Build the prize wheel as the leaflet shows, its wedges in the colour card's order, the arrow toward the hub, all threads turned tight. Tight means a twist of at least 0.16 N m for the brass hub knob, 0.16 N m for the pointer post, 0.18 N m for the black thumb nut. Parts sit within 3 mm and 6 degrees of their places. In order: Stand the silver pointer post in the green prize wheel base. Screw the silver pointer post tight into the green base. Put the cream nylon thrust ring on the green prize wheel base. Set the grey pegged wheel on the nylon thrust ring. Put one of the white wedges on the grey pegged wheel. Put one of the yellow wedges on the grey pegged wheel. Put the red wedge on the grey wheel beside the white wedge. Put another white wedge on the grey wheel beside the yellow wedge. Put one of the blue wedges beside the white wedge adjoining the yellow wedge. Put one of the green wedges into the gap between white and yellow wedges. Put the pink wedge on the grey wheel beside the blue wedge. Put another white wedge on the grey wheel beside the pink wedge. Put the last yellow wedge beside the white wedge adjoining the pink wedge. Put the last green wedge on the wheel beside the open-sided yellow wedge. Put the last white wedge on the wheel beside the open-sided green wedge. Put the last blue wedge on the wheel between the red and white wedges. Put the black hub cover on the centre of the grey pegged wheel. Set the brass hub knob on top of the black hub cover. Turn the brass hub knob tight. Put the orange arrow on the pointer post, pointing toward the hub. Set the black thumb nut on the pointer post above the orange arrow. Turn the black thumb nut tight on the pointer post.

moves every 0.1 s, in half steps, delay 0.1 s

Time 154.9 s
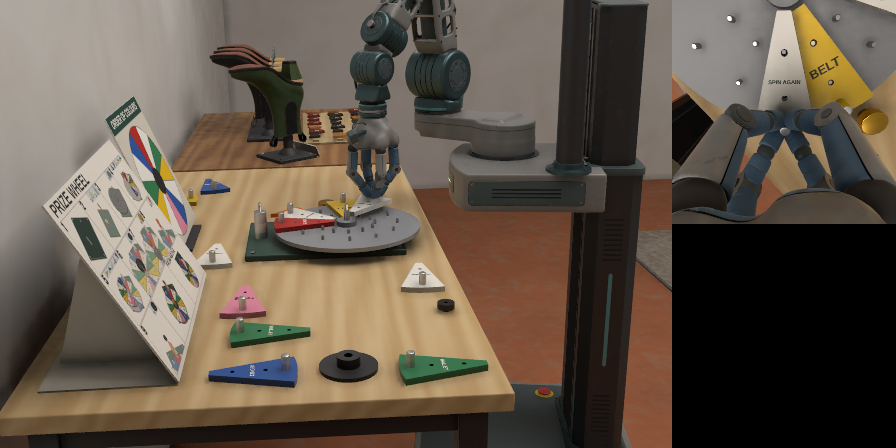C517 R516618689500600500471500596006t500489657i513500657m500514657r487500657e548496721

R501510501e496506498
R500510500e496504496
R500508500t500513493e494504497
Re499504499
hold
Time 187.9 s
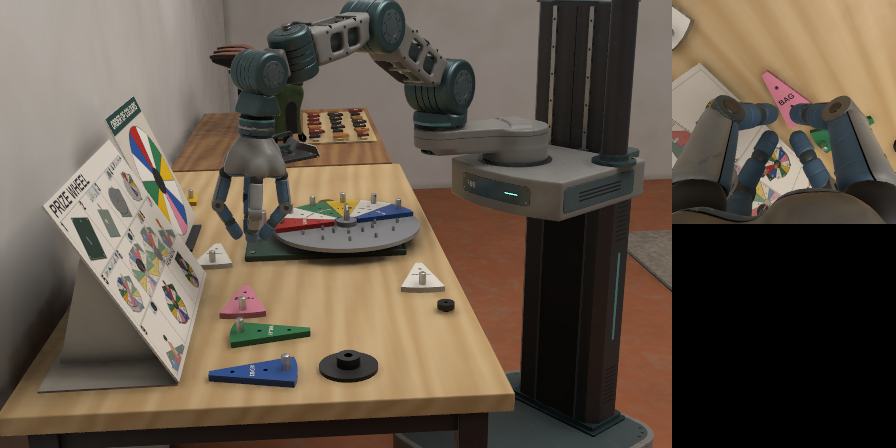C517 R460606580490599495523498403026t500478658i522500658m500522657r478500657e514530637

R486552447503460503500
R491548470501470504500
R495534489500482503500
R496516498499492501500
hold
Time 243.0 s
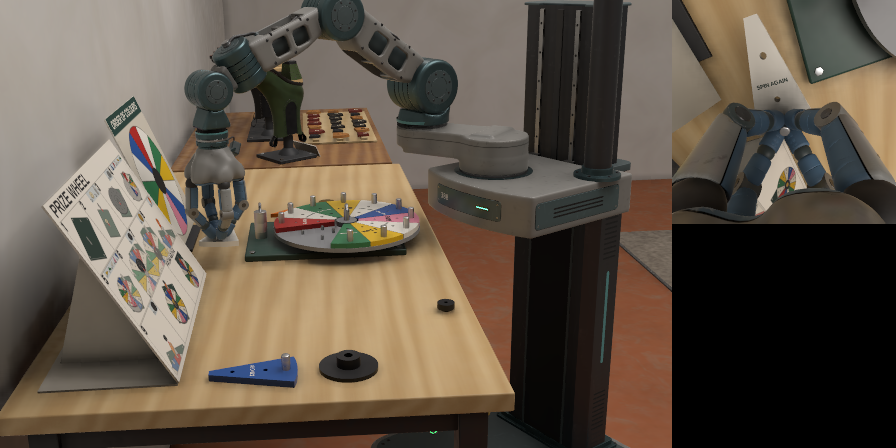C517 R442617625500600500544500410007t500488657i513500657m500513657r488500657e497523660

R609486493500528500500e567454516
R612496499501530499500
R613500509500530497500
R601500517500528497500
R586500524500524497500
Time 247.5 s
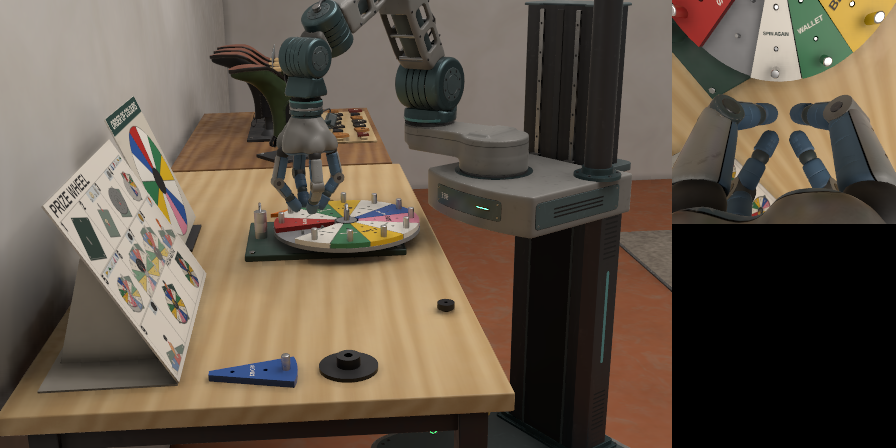C517 R483603616498600499537500407026t500477657i522500657m500522657r478500657e525505666

R490502372498442504500
R494500374500442506500
R495500373500442506500
R497502371500442506500
R497502371500442506500e486544403
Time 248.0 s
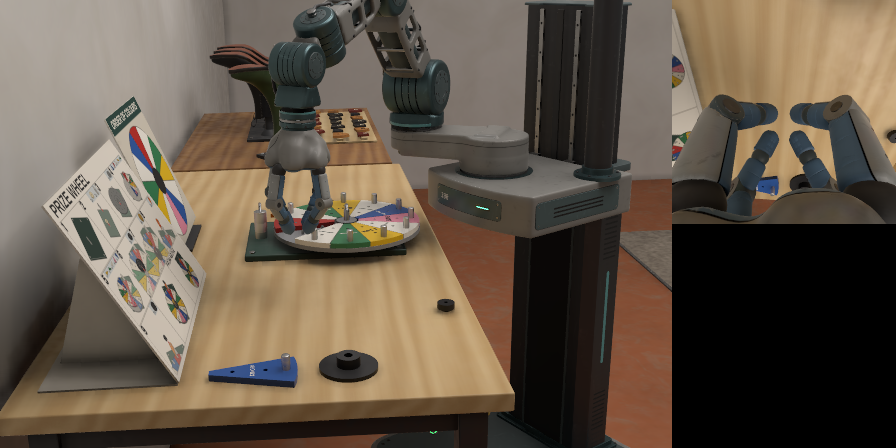C517 R480603582496600498580502440026t500477657i522500657m500522657r478500657e517513642

R497500374500440506500e489548403
R497500374500440506500
R498502373500442506500
R498506373501442507500
R497512374500442508500
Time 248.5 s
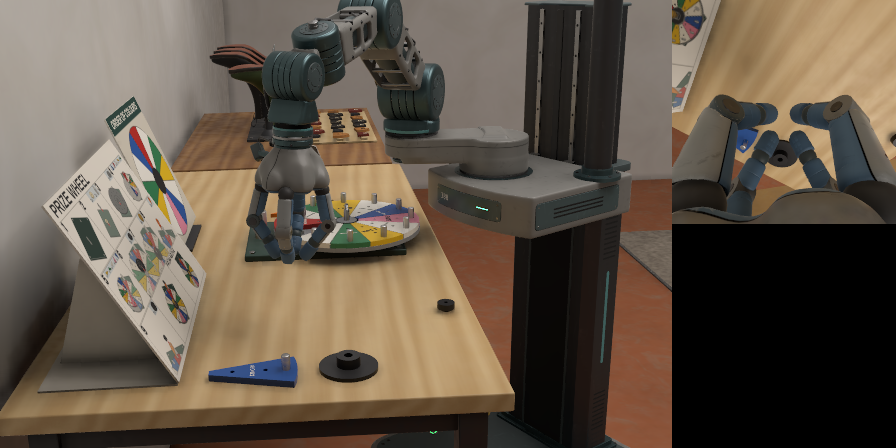C517 R479603548494600496599506491026t500477657i522500657m500522657r478500657e513525615

R497522374500442508500
R498536390501446507500
R497550409501450507500
R498554439501460507500
R497552467500470506500
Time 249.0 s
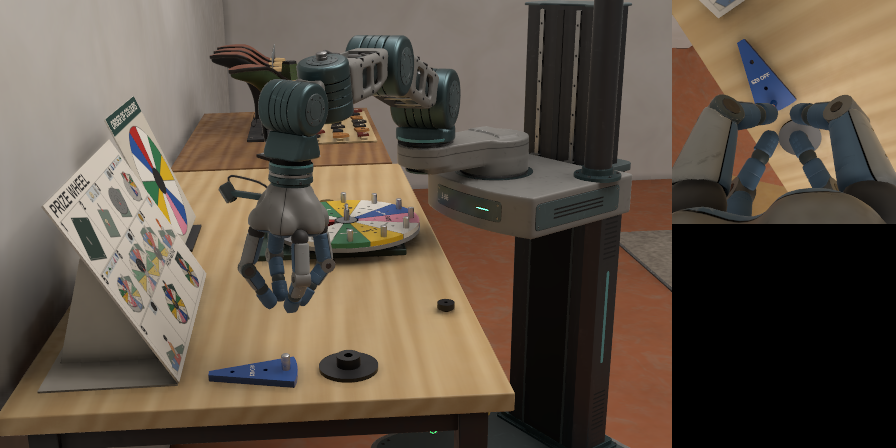C517 R479611518492600495591510541026t500477657i522500657m500522657r478500657e516541586

R496538487498482504500
hold
R499502501
R500500500500500500500
hold
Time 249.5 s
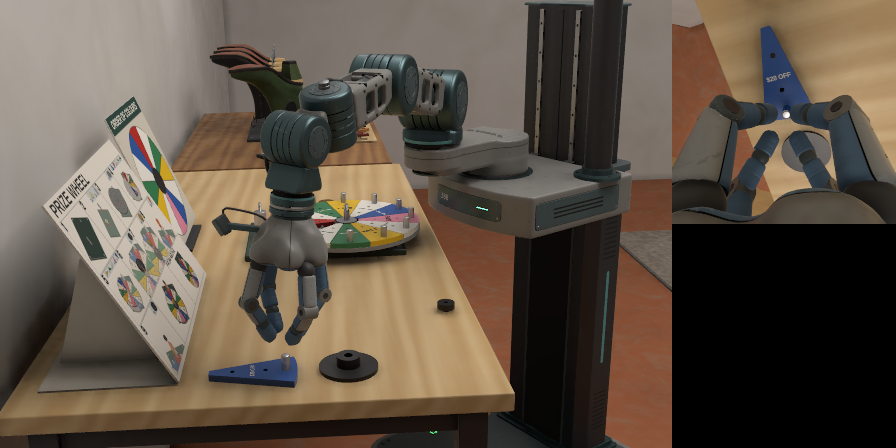C517 R478619514490599493583512554026t500477657i522500657m500522657r478500657e517546582

hold
hold
R499514501
R499532501
R499542501e494526500
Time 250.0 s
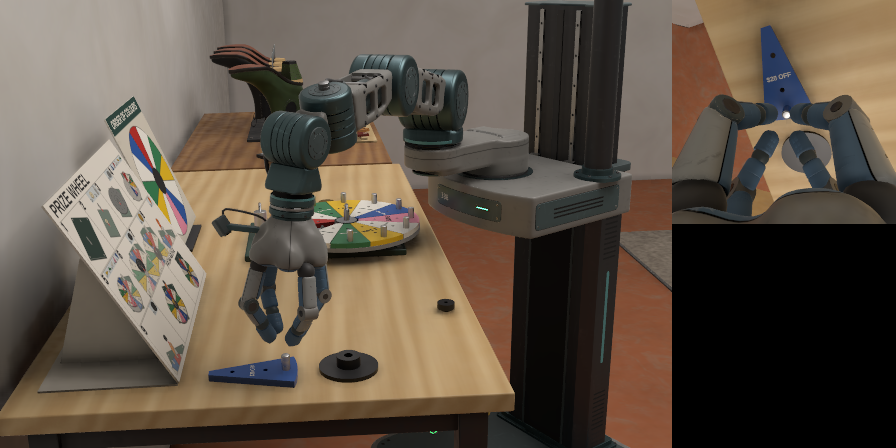C517 R478620513490599493583512554026t500477657i522500657m500522657r478500657e517547582

R500540500
R500530500
R500518500
R500510500
hold
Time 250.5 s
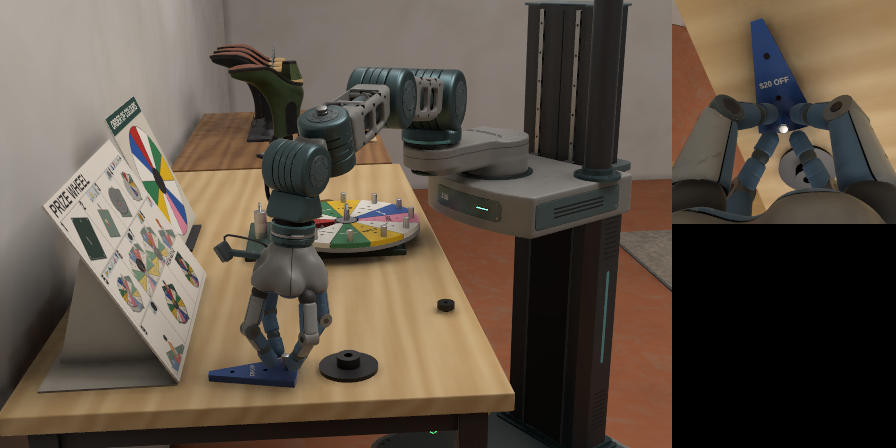C517 R478629514490599494583512554026t500477657i522500657m500522657r478500657e516551581

hold
R500498500
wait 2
Rt500504500i495500500m500496500r505500500
hold
Rt500504500m500496500
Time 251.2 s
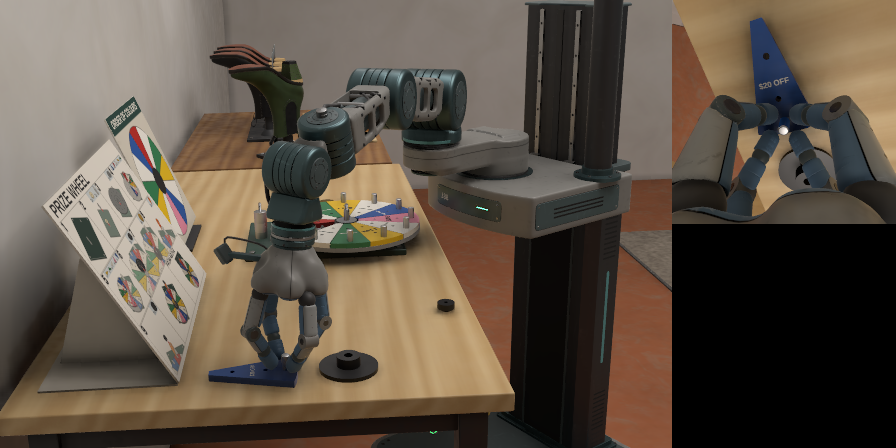C517 R478629514490599493583512554023t500479657i520500657m500521657r480500657e516552581

Rt500504500i495500500m500496500r505500500
Rt500504500i495500500m500496500r505500500
Rt500504500i495500500m500496500r505500500
Rt500505500i495500500m500496500r505500500
Rt500505500i500500499m500496500r500500499
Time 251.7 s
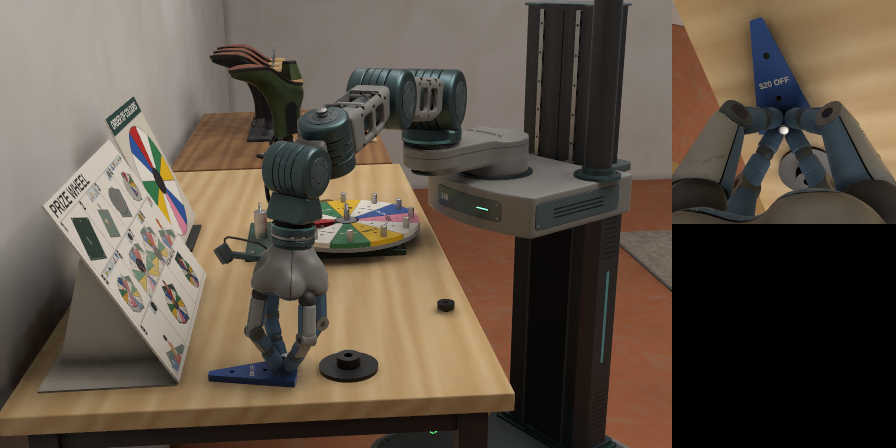C517 R478629514490599493583512554011t500485657i514500658m500515657r486500658e516552581

Rt500502499i495500498m500496499r505500498
Rt500506496i487500493m500489494r513500493
Rt500511492i479500488m500481488r521500488
Rt500513492i478500487m500480487r522500487
R500488500500502500500t500512493m500481488
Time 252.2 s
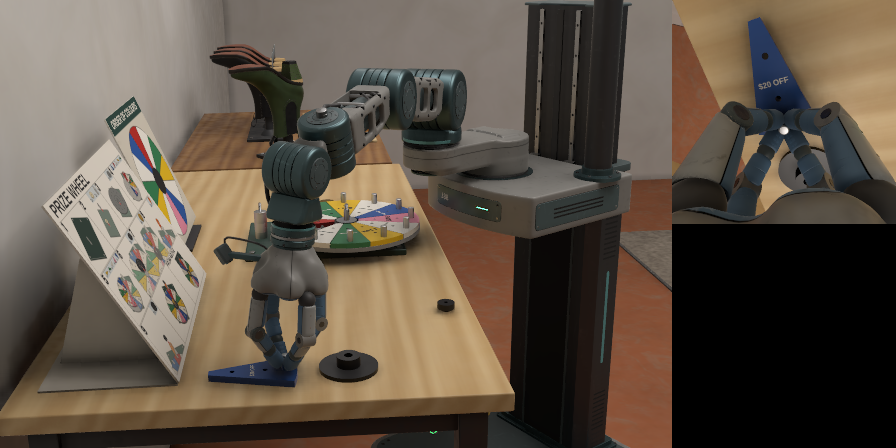C517 R478629514490599494583512554007t500487656i513500657m500513657r487500657e516552581

R499470501500504500500
R495452515499516501500
R489444541500534500500
R479446572500552500500
R472460598500562500500e481446573
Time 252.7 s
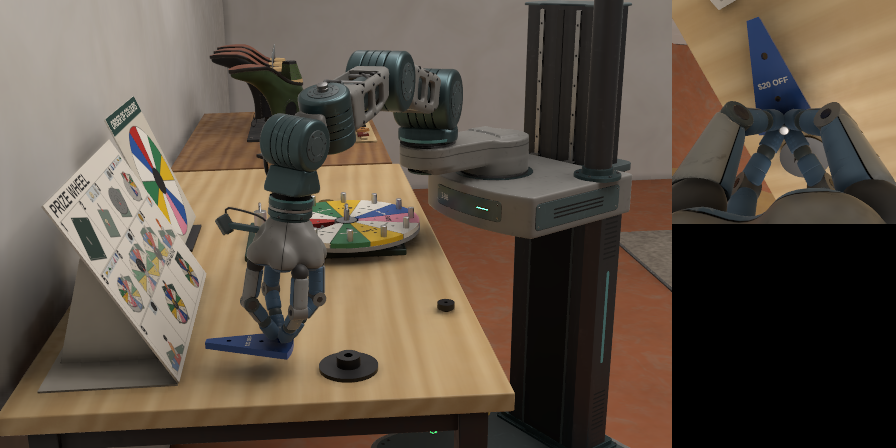C517 R476619519489599495591512539007t500487656i513500657m500513657r487500657e516545585

R467474616501568499500e476454583
R462486623501572499500e478460587
R462494623501572499500e478464584
R464498625501570499500e480470587
R462498626501570499500
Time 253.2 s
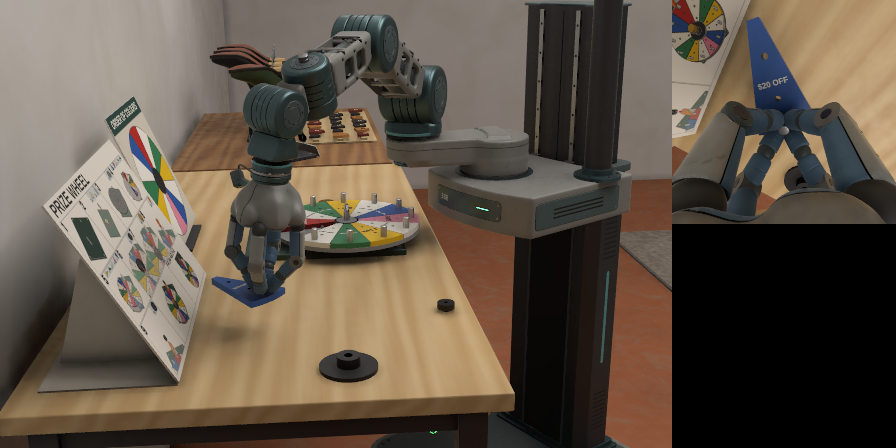C517 R467614550488599502596512477007t500487656i513500657m500513657r487500657e511532607

R464500625501572499500
R467500625501572499500
R469500625500572500500
R475500628500570500500e490480583
R483500628501570499500e495480582
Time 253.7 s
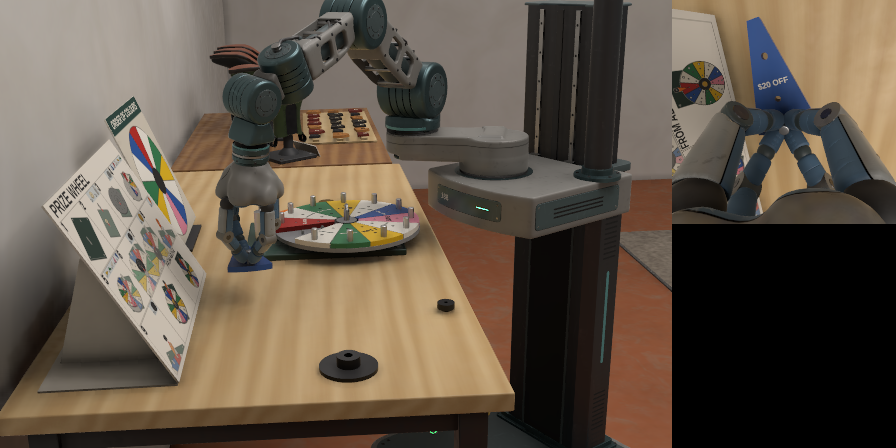C517 R459614584492599509562512422007t500487656i513500657m500513657r488500657e506525629

R498498629501572499500e503480585
R509498626501572499500e510474584
R523498627500570500500
R537500621501570499500
R546498610500566497500
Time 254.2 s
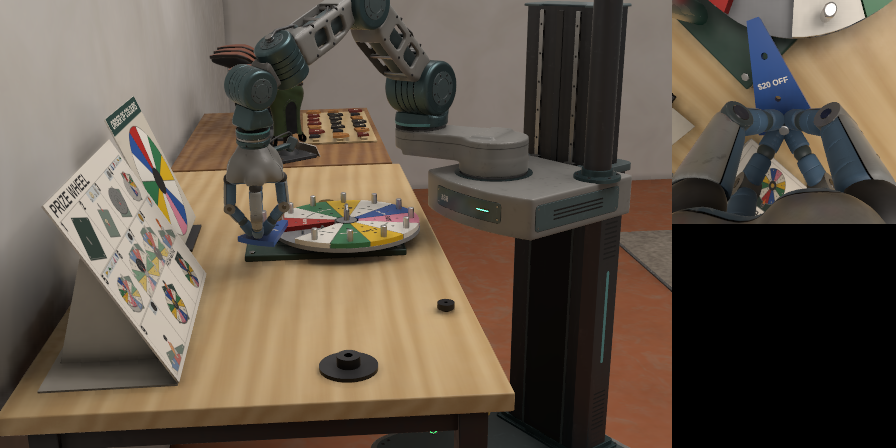C517 R461614618499599512502512401007t500487656i513500657m500513657r488500657e509518652

R545500598499560499500
R537502578501548499500
R528500556501534499500
R519500535501524499500
R512502522499514499500
